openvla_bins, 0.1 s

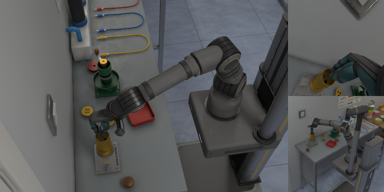R -143 118 1091, -3 67 74, -95 -25 20, 1, tips 13 32 104, 18 44 105, 3 47 105. Base. Camera 1118, -1 -62 -79

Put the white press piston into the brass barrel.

128 128 128 128 128 128 0 128 128 128 128 128 128 128 128 128 128 128 128
